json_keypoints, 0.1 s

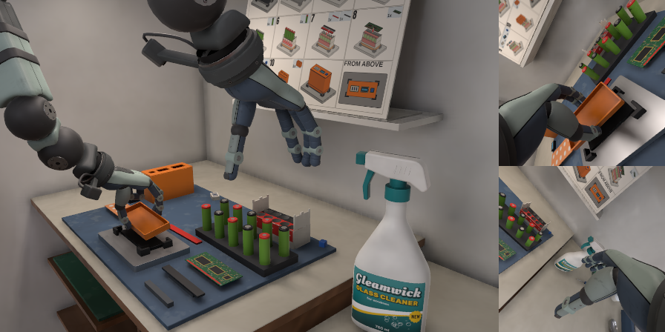R 473 -308 247, 0 0 -100, 100 0 0, 81, tips 13 -10 103, 18 89 104, 3 90 105, -11 90 102. L 454 56 66, 18 9 -98, -98 -7 -19, 47, tips 13 -9 104, 20 -68 105, 5 -68 105, -8 -36 47. Base. Camera 192 -672 378, 55 79 -28, 81 -58 -2
{"right": {"points": [473.5, -307.8, 366.8, 422.9, -307.8, 246.9, 523.5, -307.7, 246.6], "thumb": [12.5, -10.3, 103.3], "index": [17.8, 89.0, 104.3], "middle": [3.3, 89.6, 105.3], "ring": [-10.5, 89.9, 102.2]}, "left": {"points": [432.5, 45.2, 183.3, 421.3, 53.9, 59.6, 486.6, 58.5, 71.9], "thumb": [12.5, -8.7, 104.5], "index": [20.0, -67.9, 105.1], "middle": [4.9, -67.9, 104.9], "ring": [-8.5, -36.0, 46.8]}, "base": [0.0, 0.0, 0.000]}

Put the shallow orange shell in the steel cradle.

{"right": {"points": [474.4, -307.5, 366.1, 423.7, -307.5, 246.3, 524.3, -307.4, 246.0]}, "left": {"points": [427.1, 42.0, 183.6, 423.7, 51.2, 61.2, 474.8, 53.9, 71.0], "thumb": [13.7, -31.2, 100.7], "index": [19.5, -57.8, 104.0], "middle": [4.6, -55.9, 102.1], "ring": [-8.4, -36.0, 46.7]}, "base": [-0.1, 0.2, 0.000]}
